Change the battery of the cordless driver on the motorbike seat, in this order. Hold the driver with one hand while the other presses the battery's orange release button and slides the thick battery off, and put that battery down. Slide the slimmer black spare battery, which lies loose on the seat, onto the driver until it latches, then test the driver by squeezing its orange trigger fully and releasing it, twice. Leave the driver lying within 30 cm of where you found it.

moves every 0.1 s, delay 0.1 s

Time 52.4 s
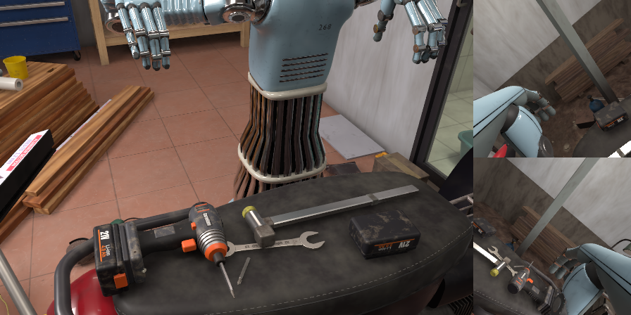C534 R459574454500600500536500407108t516523626i525655627m507655627r489656622l472656603e422577539 L581571455500600500464500593108t516477626i525345627m506345627r489344622l472344603e640529515

hold
Lt500501500i500499500
Lt500504499i500495497m500497498r500499499
Lt500508497i500490493m500492495r500494497l500497497
Lt500511494i500487492m500488493r500489494l500493493
Lt500510494i500490494m500488493r500488492l500491490
Lr500491493l500492491
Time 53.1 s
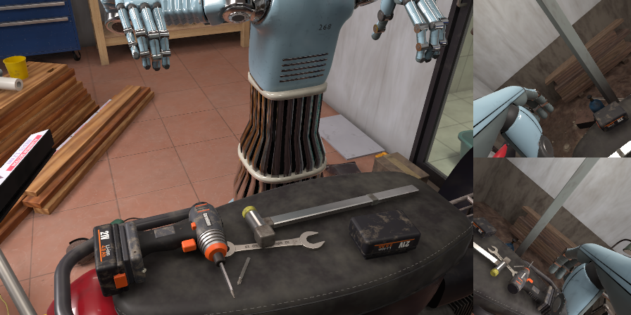C534 R459574454500600500536500407108t516523626i525655627m507655627r489656622l472656603e422577539 L581571455500600500464500593108t516486623i525335621m507337623r489338619l472342601e640529515

Lr500495496l500494494
Lm500499499l499495494
Rt500501500i500499500m500499500r500499500l500499501
R501505495500500501500t500508502i500488500m500488500r500488500l501493503 L495502496499500502500
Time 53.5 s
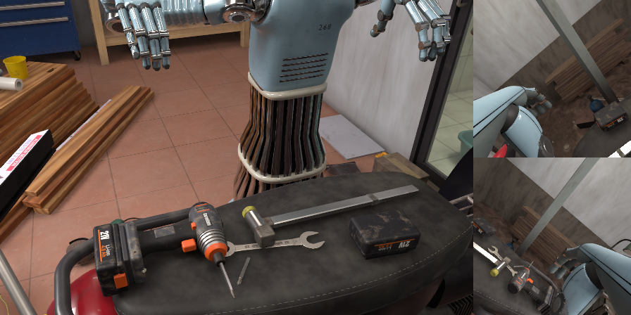C534 R459574454500600500536500407108t516523626i525655627m507655627r489656622l472656603e422577539 L581571455500600500464500593108t516489620i525330618m507330618r488329613l472334592e640529515

R503513487499499502500t500510502i500488500l500491503 L487506489499500505500
R505522476498498503500t500510500i500488500m500488500r500488500l500489501 L477511481498500508500
R507530468497497505500t500507499i500495500m500495500r500495500l500496499 L469516474497500510500
R508534464497497506500i500495500m500495500r500495500l500496499 L464518470496501512500
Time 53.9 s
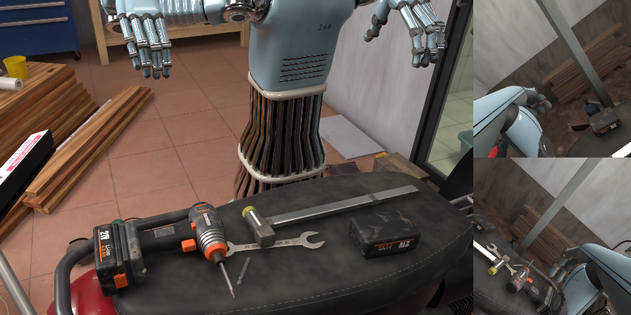C534 R460579448497600499537500407094t516532628i525643627m506643627r489643622l472645607e422577538 L576573451493600498464499593108t516489620i525330618m507330618r488329613l472333590e637532511

R508536462497497506500l500498500 L463519469495501514500
R508536462496497506500t500504499 L465520470494500515500e486522481
R508537462496496506500 L466522471494500517500
R507537462496496506500t500500499i500499500e502491479 L469523474494501518500e495517491
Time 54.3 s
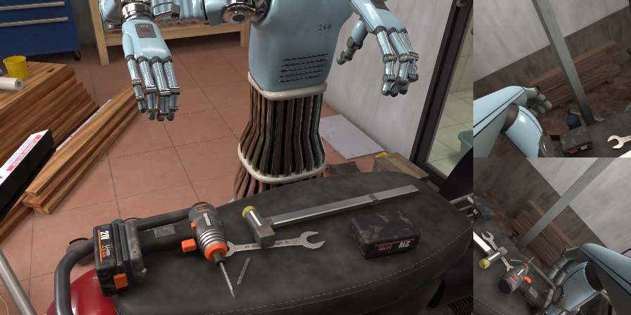C534 R463595431488599495542500409086t516536627i525638627m506638627r489639622l473641606e422576530 L559582437474596492465498594108t516489620i525330618m507330618r489329613l472333590e630541501

R508536462496497506500t500502500i500498500m500499500e503488476 L474523478494501519500e498535490
R508536463496497505500t500501500i500499500m500499500e505487472 L479521482493500519500e501546491
R509537462496497505500t500502500i500499500m500499500 L482524483494500519500e501544494
R508534464496497505500i500501500m500501500 L484522486494501518500
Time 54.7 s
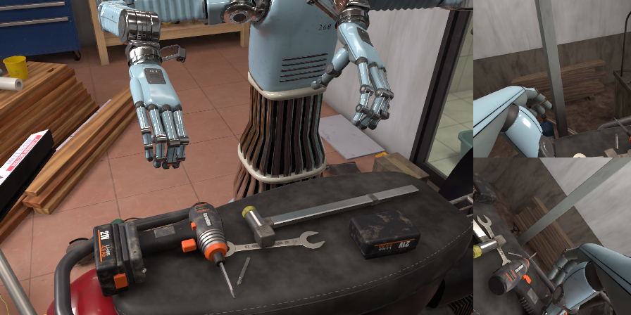C534 R466611415480598490547500412082t516539627i525637627m506637627r489639622l473641606e424571519 L546591426450585485467497594108t516489620i525330618m507330618r489329613l472333590e628555496

R507530469496497505500m500501500 L488519489495501516500
R505526472496498504500 L490517491495500515500
R503522476497498504500 L489519491495500516500
R503518479497498503500 L487521489495500517500
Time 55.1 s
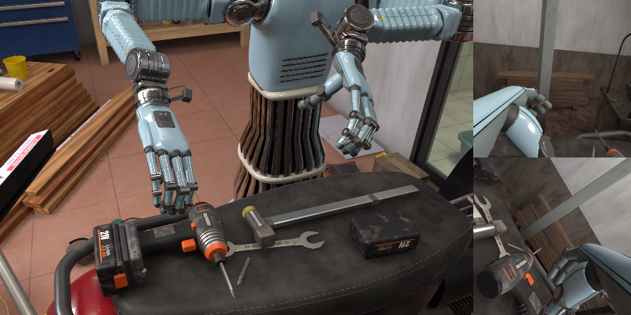C534 R469625400473595485550500414081t516541627i525637627m506638627r489639622l473641606e429564505 L539599421431569480468497595108t516489620i525330618m507330618r489329613l472333590e628571496

R503511487 L489518490495500515500e496536505
R502504495 L492514493496500511500
L496507498498500506500
hold
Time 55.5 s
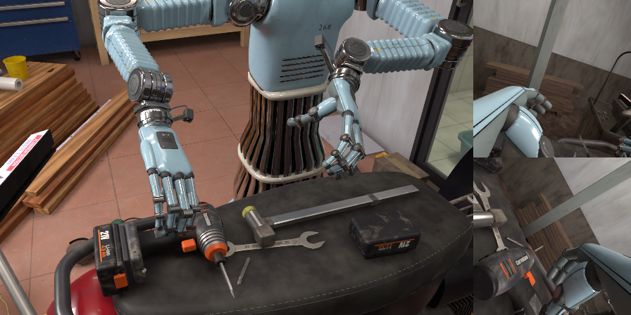C534 R470630394471594482552500414081t516541627i525637627m506638627r489639622l473641606e431570500 L534606416418552476470496595108t516489620i525330618m507330618r489329613l472333590e627586498

L500500500
R500500501
hold
hold
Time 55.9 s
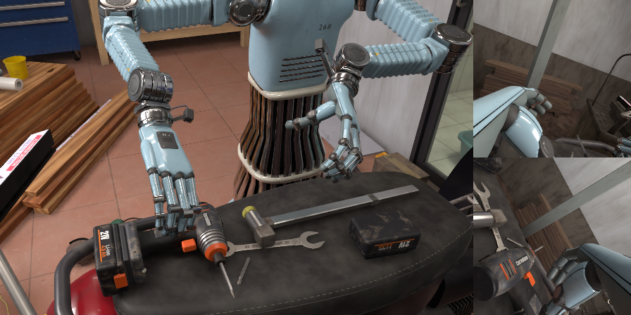C534 R470630394471594482552500414081t516541627i525637627m506638627r489639622l473641606e431570500 L533607416417550476470496595108t516489620i525330618m507330618r489329613l472333590e626588498

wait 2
R501498500 L501498500
hold
L500499501
R500500501
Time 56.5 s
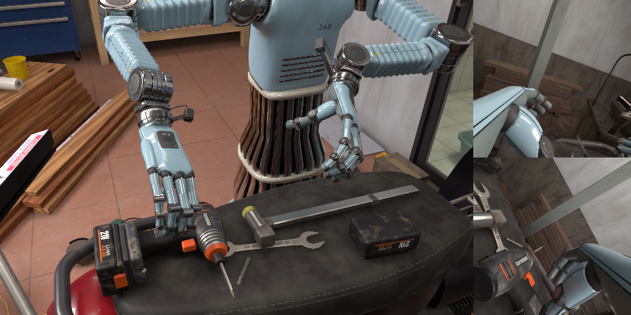C534 R470630394471594482552499414081t516541627i525637627m506638627r489639622l473641606e431570500 L534606416417550476470496595108t516489620i525330618m507330618r489329613l472333590e626587498

hold
R499504500
R496512497
R494520496
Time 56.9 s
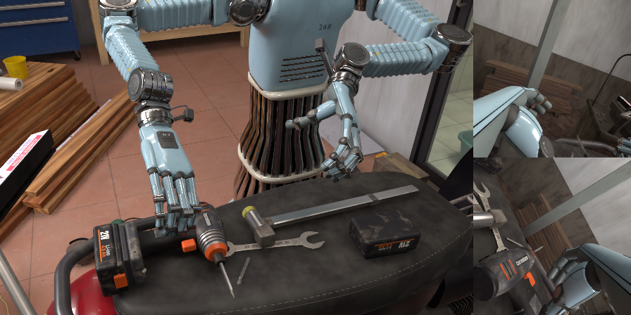C534 R470631394471594482552500414081t516541627i525637627m506638627r489639622l473641606e431570500 L534606416417550476470496595108t516489620i525330618m507330618r489329613l472333590e626587498

R492525495
R492523496
R494518497
R496514498
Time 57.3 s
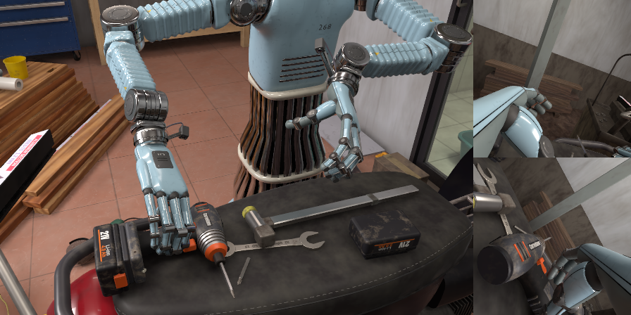C534 R467640392471594482552500414081t516541627i525637627m506638627r489639622l473641606e432578499 L533606416417550476470496595108t516489620i525330618m507330618r489329613l472333590e626587498

R496513498
R497510499
R499504499
hold
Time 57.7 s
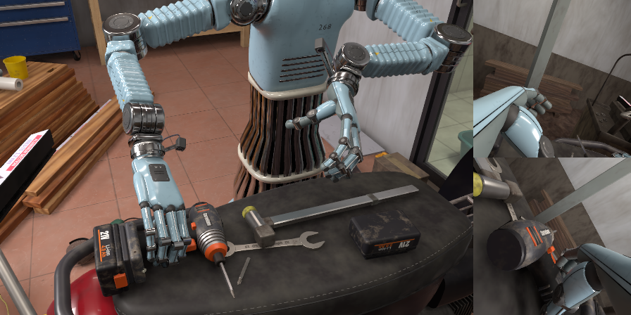C534 R465646391471594482552500414081t516541627i525637627m506638627r489639622l473641606e433582498 L533606416417550476470496595108t516489620i525330618m507330618r489329613l472333590e626587498

hold
Rt500511500i500489500m500489500r500489500l500490500
Rt500512500i500488500m500488500r500488500l500488500
Rt500512500i500488500m500488500r500488500l500489499
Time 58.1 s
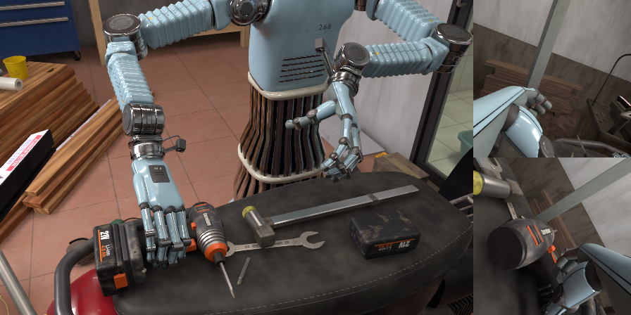C534 R465646391471594482552499414076t516543628i525635627m506636627r489636622l473638607e433582498 L533606416417550476470496595108t516489620i525330618m507330618r489329613l472333590e626587498

Rt500504500i500488500m500488500r500488500l500489500
Rt500498500i500502500m500488500r500488500l500488500
R501499500m500488500r500489500l500488500
Rt500506500i500498500m500503500r500499500l500499500
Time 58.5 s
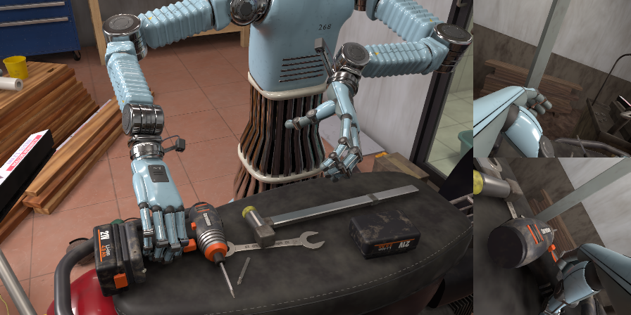C534 R465646391471594482551499414051t517552628i524621627m506618627r489619622l473622606e433582498 L533606416417550476470496595108t516489620i525330618m507330618r489329613l472333590e626587498

Rt500513500i500489500m500504500
Rt500518499i500486499m500502499
hold
Rt500515498i500491499m500494499r500496500l500496500
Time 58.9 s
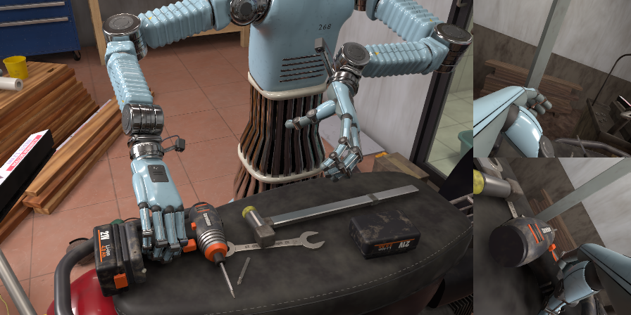C534 R464647392471594482551500414042t517559628i524616627m506618627r489617622l472620606e433582499 L533606416417550476470496595108t516489620i525330618m507330618r489329613l472333590e626587498

R503498498t500514498i499490499m500494500r500497500l500494500
Rt500514498
Ri499490499r500496500
Rm500495499l500499500
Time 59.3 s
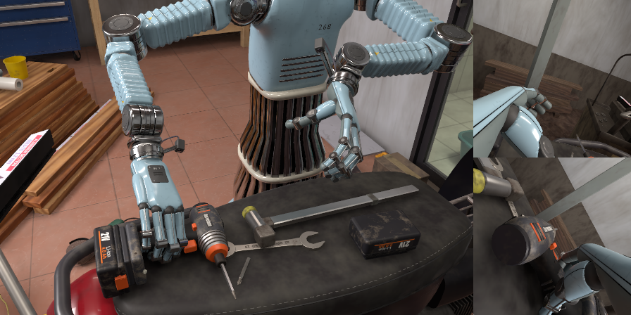C534 R465647392471594482552499414037t517562628i524615627m506616627r489617622l473616606e433582498 L533606416417550476470496595108t516489620i525330618m507330618r489329613l472333590e626587498

hold
hold
R501486499
R501472500
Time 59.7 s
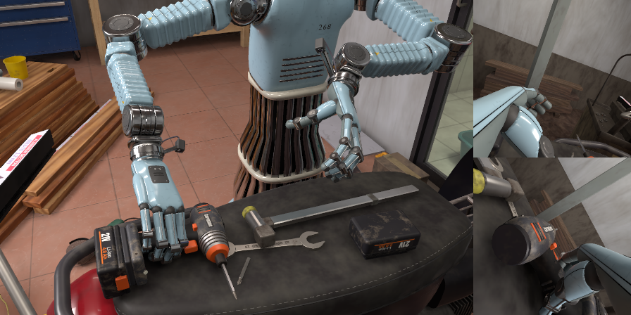C534 R465647391471594482552499415036t517563628i524615627m506616627r489617623l472615606e433582498 L534606416417550475470496595108t516489620i525330618m507330618r489329613l472333590e627587498

R504454500501500498500
R508443503501500494500
R513447507502500489500
R517462509504501484500
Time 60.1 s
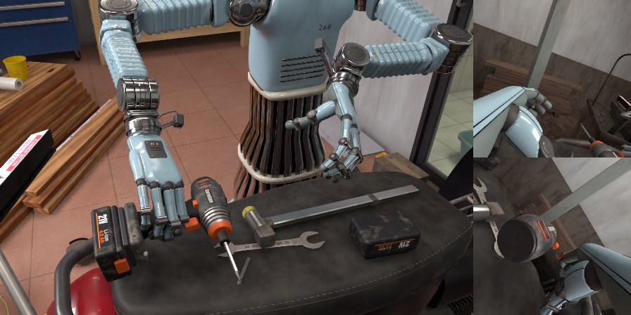C534 R467630392477596486552500415036t516564628i524616628m507616628r489618623l473615606e432571498 L533606416417550476470496595108t516489620i525330618m507330618r489329613l472333590e626587498

R518474508504501482500
R518479507504500482500
R518479507504500482500
R520479508505500482500 L502499501
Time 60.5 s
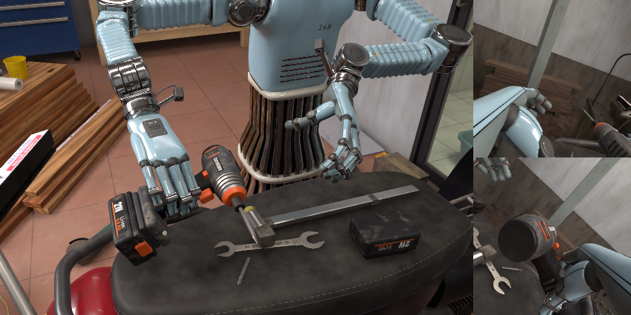C534 R476622396503600494551494414036t516564628i524616628m507616628r489618623l473615606e431568501 L533607416417550476470496595108t516489620i525330618m507330618r489329613l472333590e626588498

R519481509505500482500
R518482509504500482500
R518482509504501482500
R518482509505501482500t502511498i500489498r500496499l500499500
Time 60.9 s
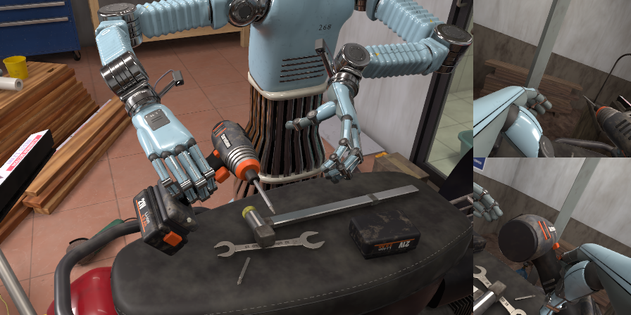C534 R485616400529596503548488413036t516564628i524616628m507616628r489618623l473615606e430575502 L533607415417550476470496595108t516489620i525330618m507330618r489329613l472333590e626588498

R518482509504500482500
R518483509504500482500
R518483509505500482500e501515504
R518483509505500482500e501513504
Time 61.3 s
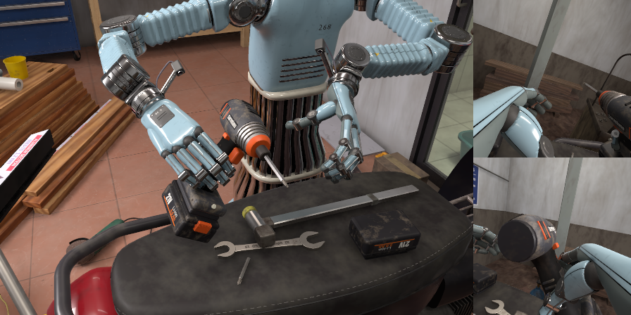C534 R494610404554583511543483411036t516563627i524616628m507616628r489617623l473614606e431583503 L533607415417550476470496595108t516489620i525330618m507330618r489329613l472333590e626588498

R518484510504500483500e502516504
R519485510504500483500e503518503
R519485510504500482500e503518504 L500499502
R519485509504500482500
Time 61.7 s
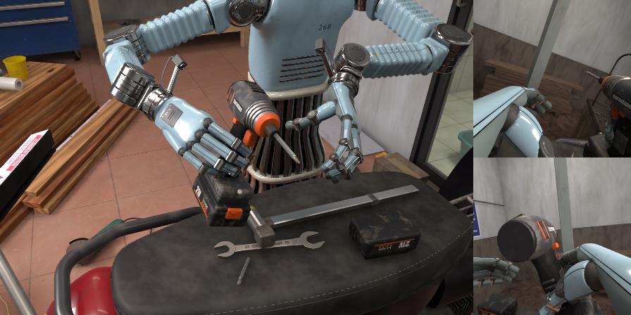C534 R503604408574564517538480410036t516563627i524616628m507616628r489617623l473614606e432590504 L534607416417550476470496595108t516489620i525330618m507330618r489329613l472333590e626588498

R518485510505500483500
R518486510504500484500
R515488508503500487500
R512490507502500490500
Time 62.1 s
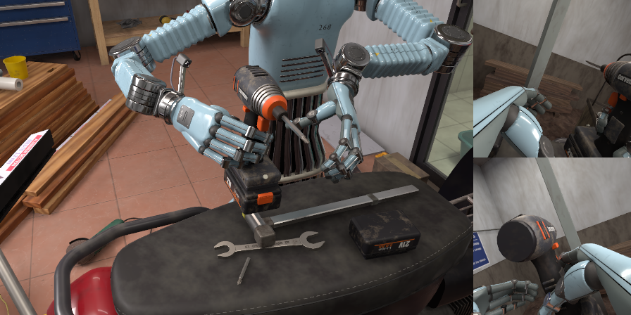C534 R512599412588542522533479408036t516563627i524616628m506616628r489617623l473614606e433598506 L533606416417550476470496595108t516489620i525330618m507330618r489329613l472333590e626588498

R506493504
R502496503499500499500
hold
hold
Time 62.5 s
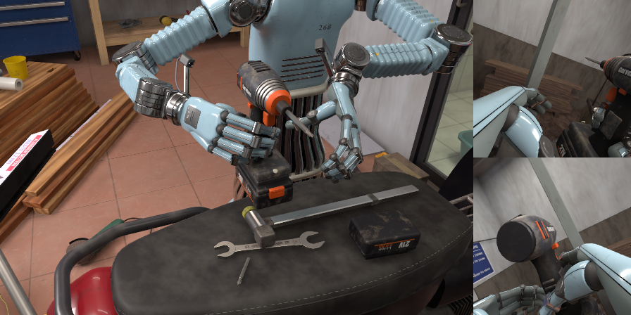C534 R514597413591535522531479407036t516563627i524616628m506616628r489617623l473614606e435601507 L533607416417550476470496595108t516489620i525330618m507330618r489329613l472333590e626588498

hold
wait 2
R500495502498500500500
hold
R500496502t502512498m500494497l499499500
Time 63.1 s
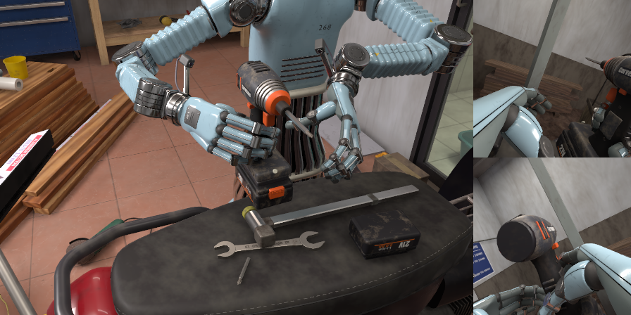C534 R514597413591535522531479407036t516563627i524616628m506616628r489617623l473614606e435601507 L533607416417550476470496595108t516489620i525330618m507330618r489329613l472333590e626588498

R500497502498500501500
hold
L496501500
R499495501 L487506498501500500500
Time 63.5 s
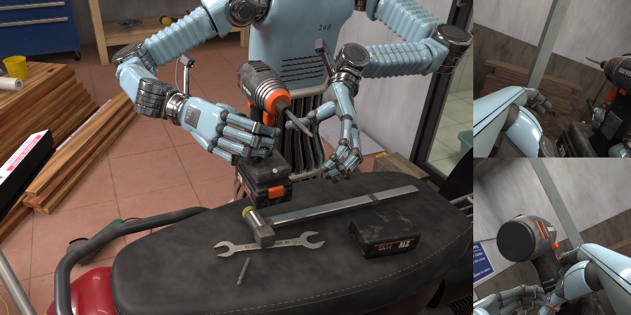C534 R514597414591535522531478407036t517563627i524616628m506616627r489617623l472614606e435601507 L533607416417550476470496595108t516489620i525330618m507330618r489329613l472333590e626588498

L478511496502499499500
L473514494e472505490
R500496501 L475513495e474505492
L482510496
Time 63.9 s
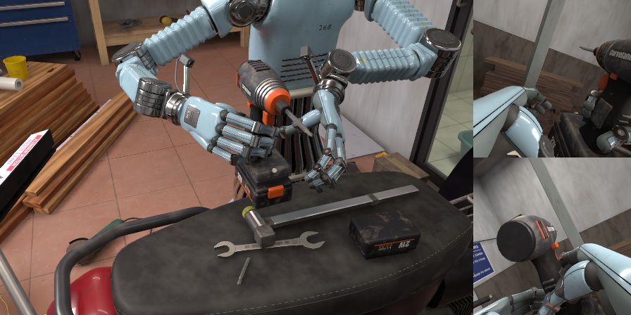C534 R514597413591535522531478407036t517563627i524616628m506616627r489617623l472614606e434601507 L525611413418551476469494595108t516489620i525330618m507330618r489329613l472333590e618590495

L487508498
R500496502 L488507498
L491505499
hold
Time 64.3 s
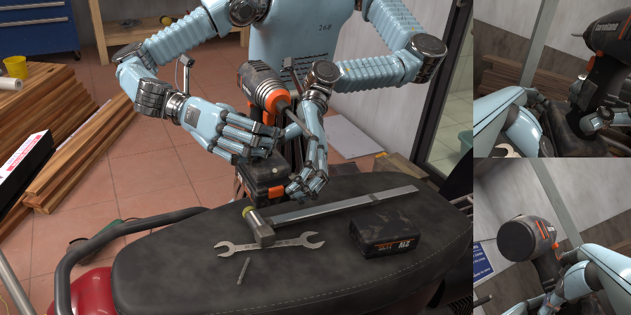C534 R514597413591535522531478407036t517563627i524616628m506616627r489617623l472614606e435601507 L518616411418552476469495595108t516489620i525330618m507330618r489329613l472333590e610592493

hold
hold
Lt500491505i500513508m500512508r500512508l500509510
Lt500486506
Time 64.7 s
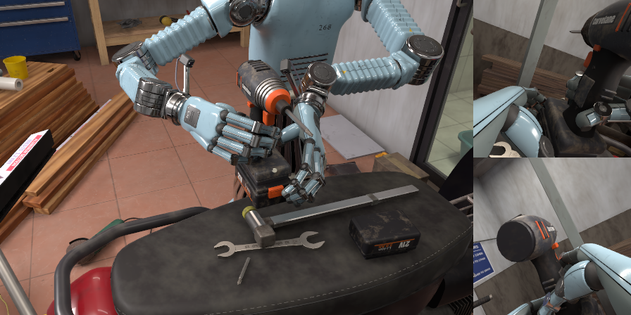C534 R514597414591535522531478407036t517563627i524616628m506616627r489617623l472614606e435601507 L517616411418551476469495595108t516489620i525330618m507330618r489329613l472333590e609593493

Rt502512499l501500500 Lt500486505i500513507m500512507r500512507
R500496501 L500498502500500500500i500497497m500512503r500512504l501508508
Lt500497502i499505502m500501500r500503502l500503503
Lt500495502i499511504m500502500r500501501
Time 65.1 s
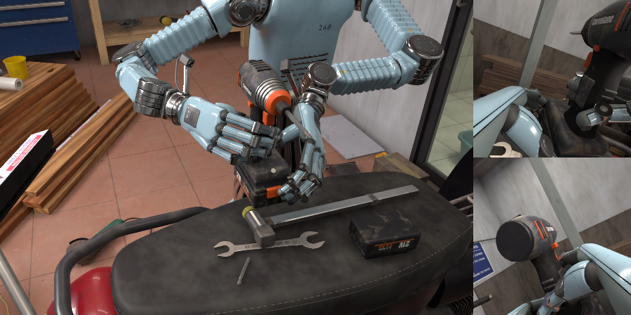C534 R514597413591535522531479407035t518564628i524616628m506616627r489617622l473614606e434601507 L517616411418552476469494595108t516479625i526337623m506341626r489342621l472342601e609593493

Lt500490503i499515507m501504501r500502502l500499499
hold
Lt500490503i499514506m501505502r500503501l500499499
Lt500491502i499520506m500512502
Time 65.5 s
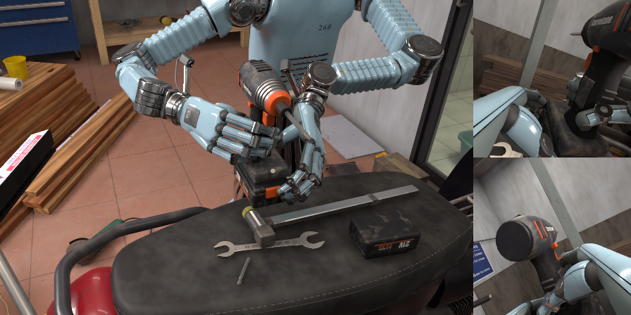C534 R514597413591535522531479407035t518564628i524616628m506615627r489616622l473614606e434601507 L517616411418552476468495595108t516476627i525340625m506342626r488343622l472346605e609593493

Lt500484502i499521506m500513503r500504501l500504501
L499499502t500484501i499520505m500512502r500504501l500505501
Rt499511498i501490498r500497500
Lm501511501r501504501
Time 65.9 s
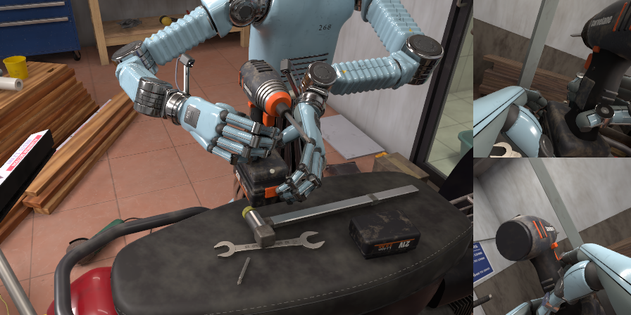C534 R514597414591535522531479407035t519564628i523615628m506615627r489616622l473614606e434601507 L517616410418552475468494595107t517470628i525345626m506347627r488346623l473351607e609593493

hold
R500495501 L499499503
R500493501 L499501503
R500492500 L499502503
R500490500m500496499 L500504503
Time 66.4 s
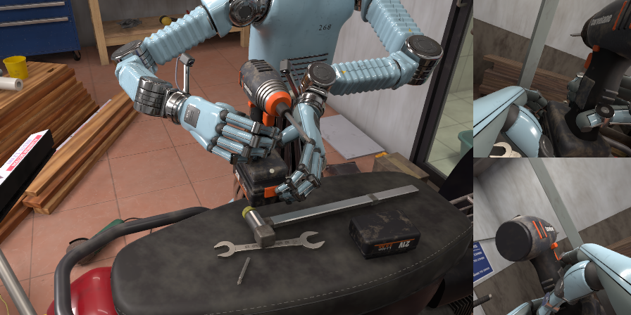C534 R514597414591536522531480407035t518564628i523615628m506615627r488615622l473614606e434601507 L517616410418552475468494595107t517470627i525346626m506347627r489347623l473352607e609593493

R500489500 L500506503
R500487500 L500508504
R500485500 L500509504
R500484500 L500511503
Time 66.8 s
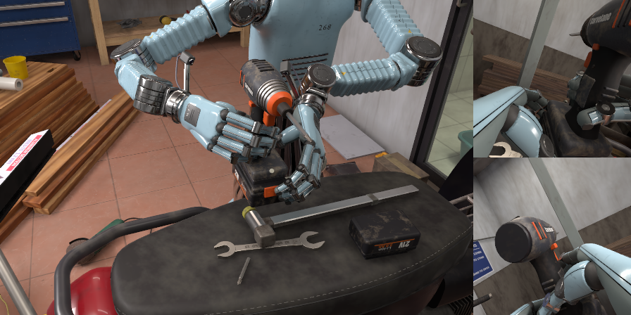C534 R514597414591536523531481407035t517563628i523615628m506615627r488615622l473614606e434600507 L517617410418551475468495595107t519470627i526346626m507348627r489347623l473352607e609594493

R499482500 L500512503
R499488501497499500500 L500507502i499514504m500509502
R500494502 L501500501t503486502e501498500
R501494501 L501501501
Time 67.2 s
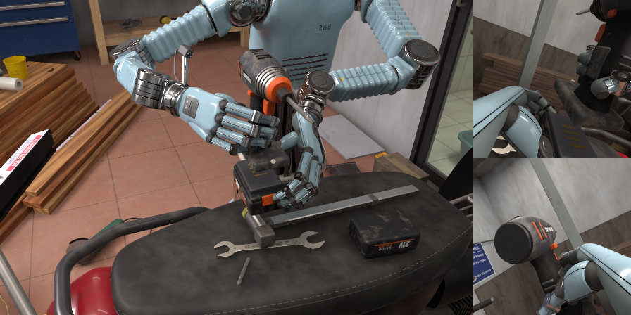C534 R514592413591535522531478408035t516564628i524615628m506615627r489616623l473614606e434598506 L517622411418552476469494595107t515471627i525347627m506348627r489347623l473352607e608596494

R501494501 L502500501
hold
R500497502
hold
hold
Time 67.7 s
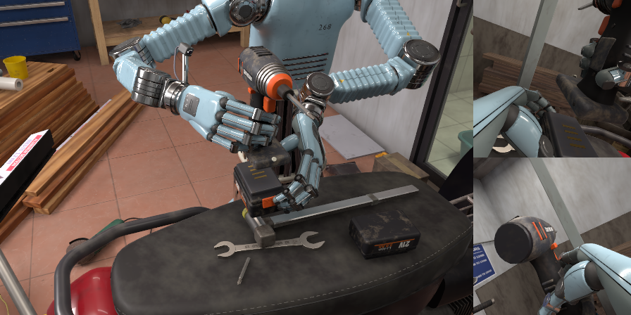C534 R514591413591535522531478408035t516564628i524615628m506615627r489616623l473614606e434598506 L517623411418552476469494595107t516471627i525347627m506348627r489348623l473352607e608596494

hold
Lt503485501i499513503m500508501r499502500
L501496502
L501495503
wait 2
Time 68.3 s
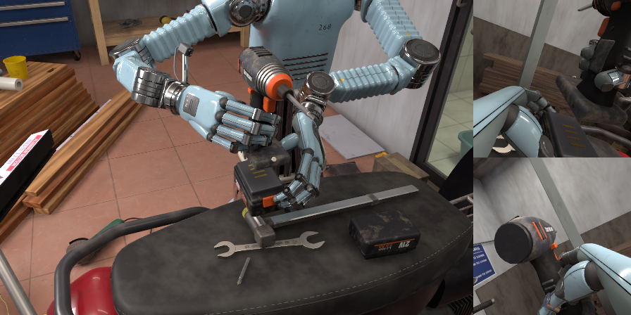C534 R514591413591535522531478408035t516564628i524615628m506615627r489616623l473614606e434598506 L517622411418552476469494595107t518471627i525347627m505348627r488348623l473352607e609596494

hold
L512496505
L525493510500500500500m501508501r500503501
L538491514501500498500e537490508
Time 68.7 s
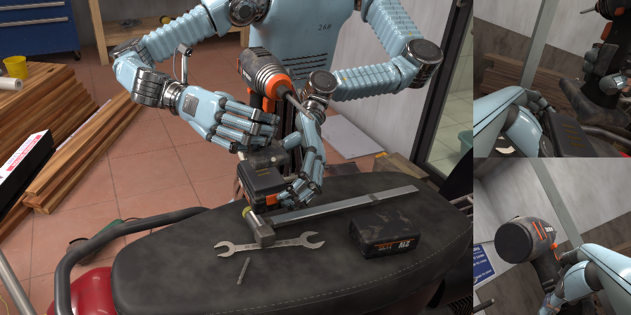C534 R514591413591535522531478408035t516564628i524615628m506615627r489616623l473614606e434598506 L520621412418552476469494595107t518471627i525347627m505348627r488348623l473352607e610596495

R501497502498500501500 L545489515501500495500e542481509
R498497500495500502500 L545488511503500490500e537471507
R497496499492501504500 L540489506505501485500e527462502
R495496498488501507500e500501500 L534489502506501482500e517459499
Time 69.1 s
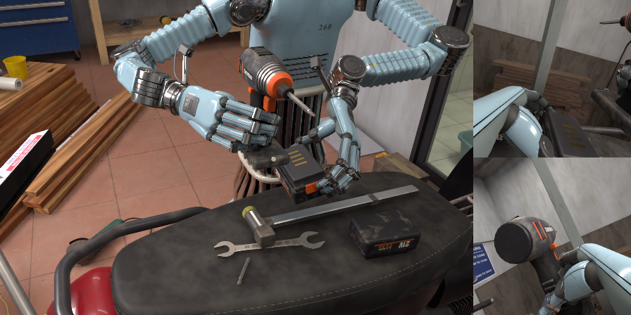C534 R514591413590538521532475409035t516564628i524615628m506615627r489616623l473614606e434599506 L539618417425562478467495594107t518471627i525347627m506349627r488348623l473352607e626589498

R494497497485501509500e502504500 L532490500506500482500e511461499
R494496496483501509500e504508499 L531490500505500482500e507463499
R494497497483501509500 L530491500505501481500
R494497497483501509500 L529491500505501481500
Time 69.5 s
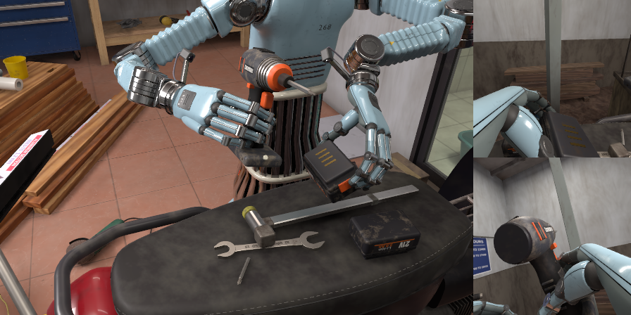C534 R511592410585552509534459415035t516564628i524615628m506615627r489616623l473614606e435601506 L553616418444582484467495594107t518471627i525347627m506349627r488348623l473352607e632573498

R494496497483502509500 L529490500505500482500
R494497498483502509500 L530489500506500482500
R494497498483501508500 L529489500506500482500
R494498497483501508500 L529491500505500482500e495476500
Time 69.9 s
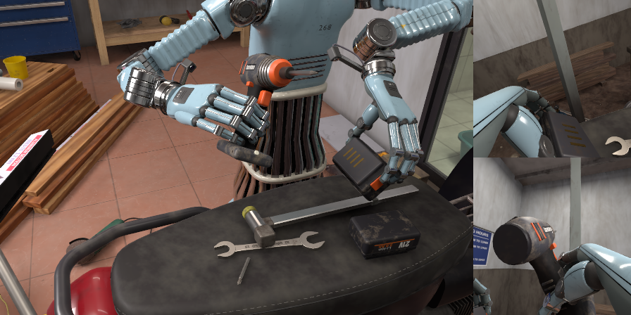C534 R508592408577564492539444427035t516564628i524615628m507615627r489616623l473615606e437606506 L567613417469595493466496594107t518471627i525347627m506349627r488348623l473352607e632561498

R494498497483501509500 L529493500505500482500e495480500
R495498498484501509500 L529492500505500482500e496482501
R495497498484501508500 L528492500505500482500e494483500
R494497497484501508500 L528492499505500482500e492484499
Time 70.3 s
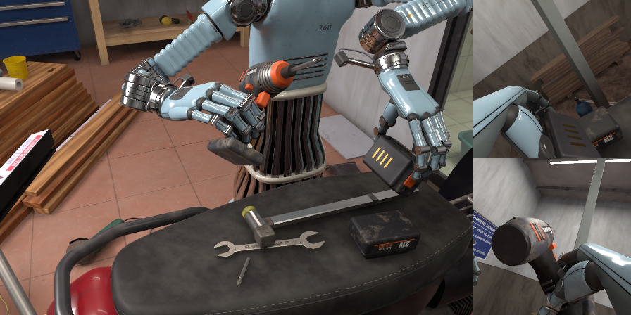C534 R505593405568569474546433442035t516563628i524615628m507615627r489616623l473615606e441612505 L580612417496600501466497594107t519471627i525347627m506349627r488349623l473352607e630552498

R494499497484501509500 L528493500505500482500
R495498498484501509500 L528493500505500482500
R495499499484501508500 L527496501505500482500
R494499498484502508500 L525509500505500483500
